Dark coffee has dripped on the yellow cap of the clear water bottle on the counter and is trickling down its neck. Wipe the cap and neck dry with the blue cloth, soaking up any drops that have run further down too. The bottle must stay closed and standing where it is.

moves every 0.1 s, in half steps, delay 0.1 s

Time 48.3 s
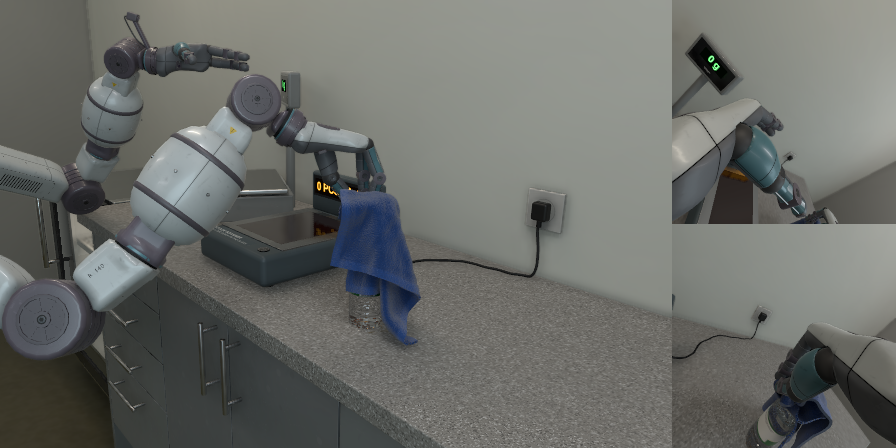C515 R512558498534594504593466512000t523547654i530565656m506561652e398592446 L432498596570511429429500430119t521513652i530370654m506370654e318588651

R500512496
hold
R500502500
hold
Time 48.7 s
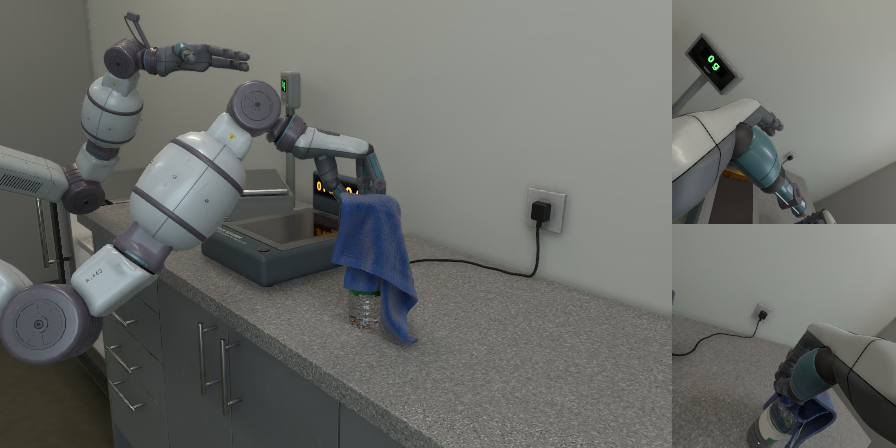C515 R512559498534594504593466512000t523547654i530565656m506561652e397593446 L432498596570511429429500430119t521513652i530370654m506370654e318588651

hold
hold
hold
hold
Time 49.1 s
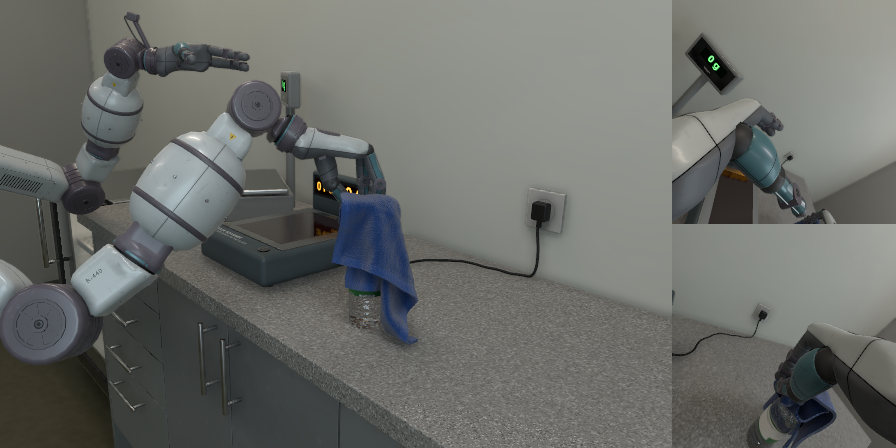C515 R512559498534594504593466512000t523547654i530565656m506561652e397593446 L432498596570511429429500430119t521513652i530370654m506370654e318588651

hold
hold
R497496499
R494488501
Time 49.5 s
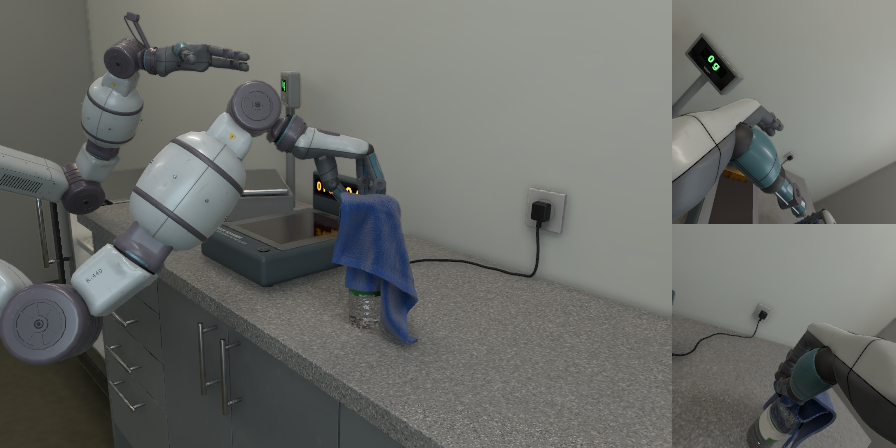C515 R512559498534594504593466512000t523547654i530565656m506561652e397593446 L432498596570511429429500430119t521513652i530370654m506370654e318588651

R495480503
R498476505
R504472505
R508470503
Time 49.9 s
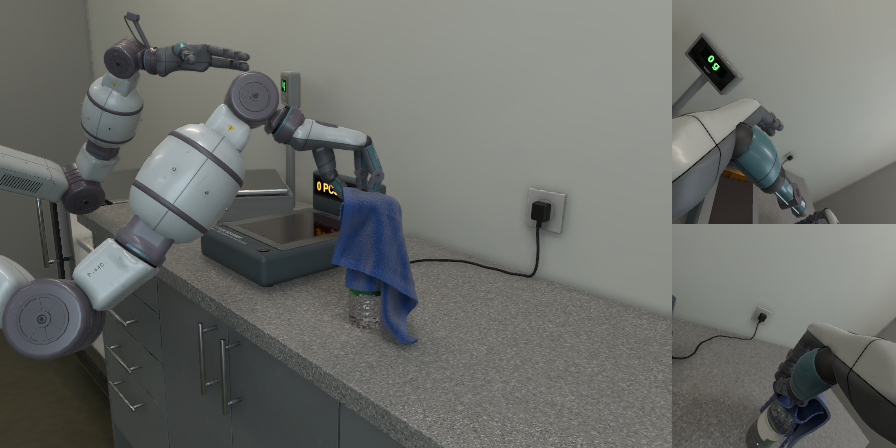C515 R512554498534594504593466512000t523547654i530565656m506561652e399590447 L432498596570511429429500430119t521513652i530370654m506370654e318588651

R506466499
R505466496
R502462490
R501462484
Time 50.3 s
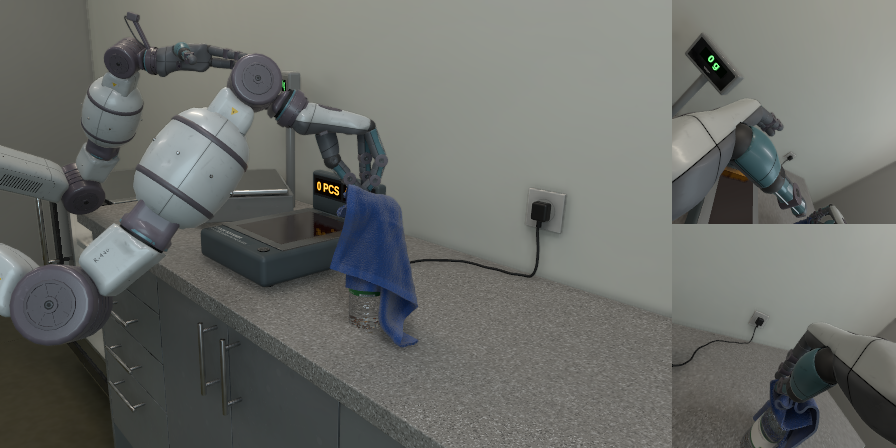C515 R513547498534594504593466512000t523547654i530565656m506561652e401585448 L432498596570511429429500430119t521513652i530370654m506370654e318588651

R503462479
R505462473
R505466469
R507470463
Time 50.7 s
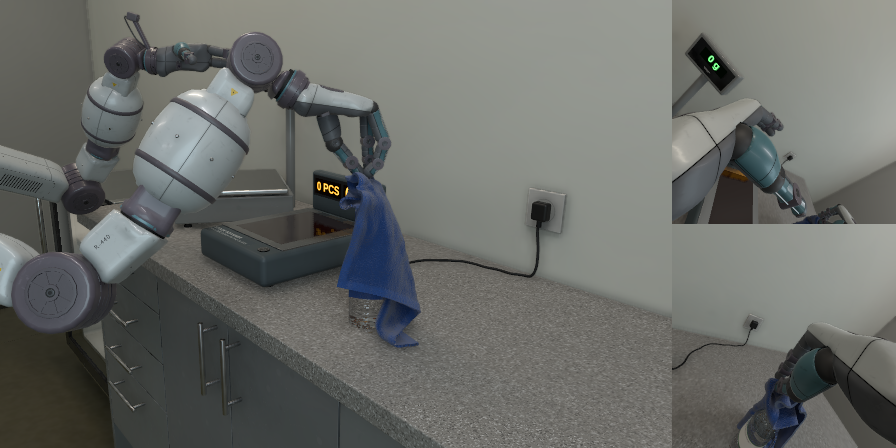C515 R514540492534594504593466512000t523547654i530565656m506561652e403580446 L432498596570511429429500430119t521513652i530370654m506370654e318588651

R507478454
R506486448
R505494442
R504498445
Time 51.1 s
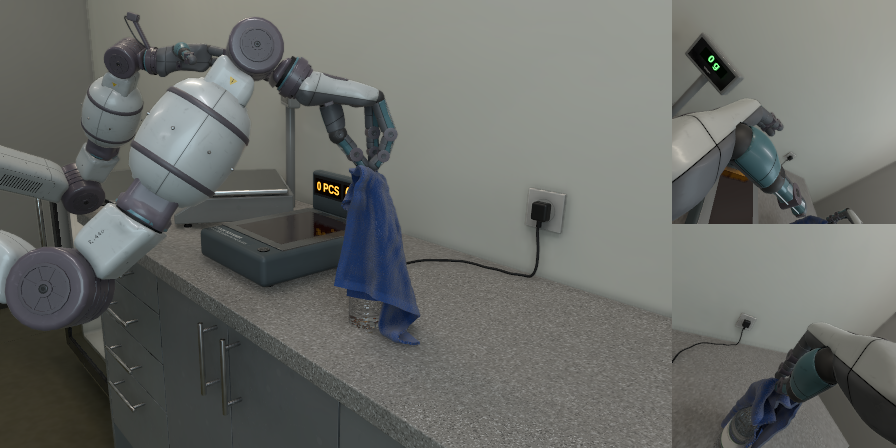C515 R515536482534594504593466512000t523547654i530565656m506561652e403578441 L432498596570511429429500430119t521513652i530370654m506370654e318588651

R503502447
R502500459
R502500477
R500500491
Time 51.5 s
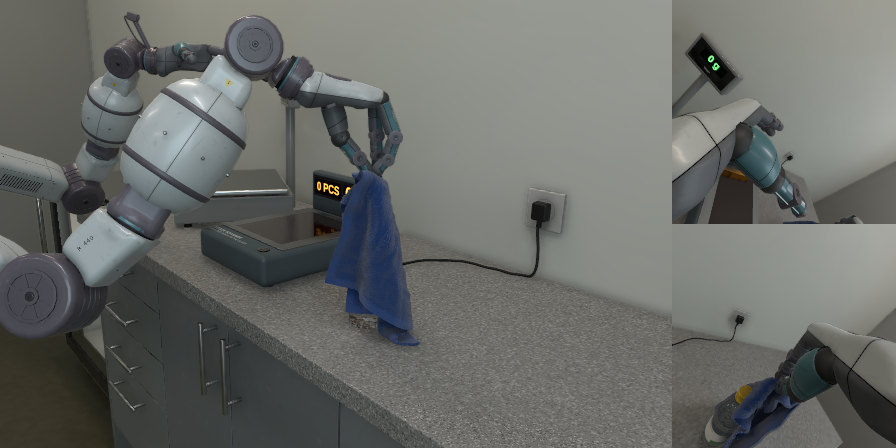C515 R516536474534594505593466512000t523547654i530565656m506561652e402578437 L432498596570511429429500430119t521513652i530370654m506370654e318588651

hold
hold
hold
hold
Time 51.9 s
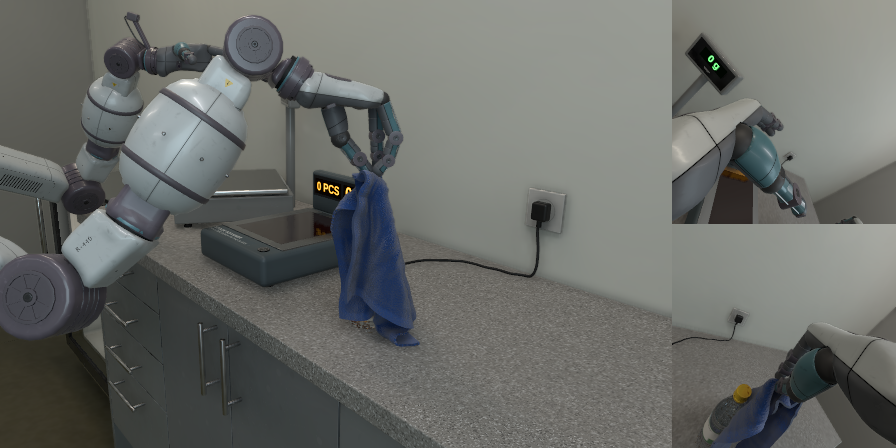C515 R516536473534594504593466512000t523547654i530565656m506561652e402578436 L432498596570511429429500430119t521513652i530370654m506370654e318588651

hold
hold
hold
hold
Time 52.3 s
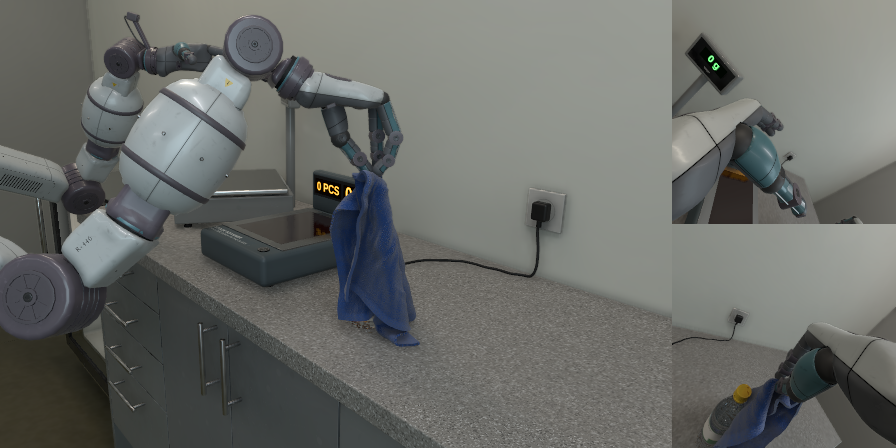C515 R516536474534594504593466512000t523547654i530565656m506561652e402578436 L432498596570511429429500430119t521513652i530370654m506370654e318588651

hold
hold
hold
hold
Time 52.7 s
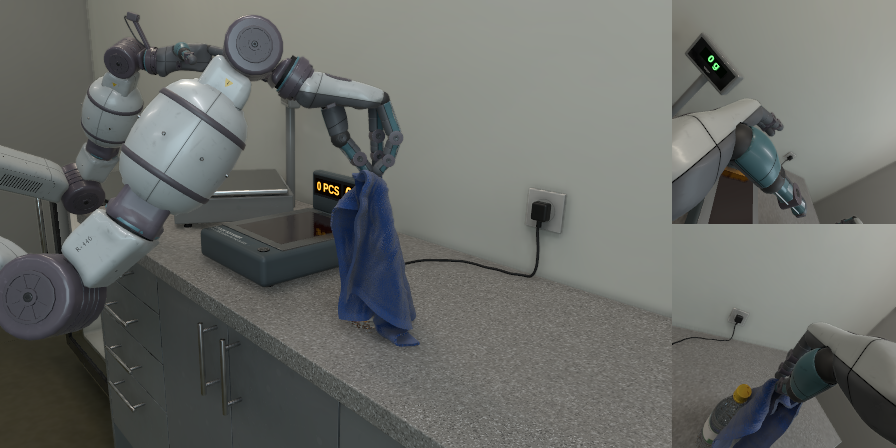C515 R516536474534594504593466512000t523547654i530565656m506561652e402578436 L432498596570511429429500430119t521513652i530370654m506370654e318588651

hold
hold
hold
hold
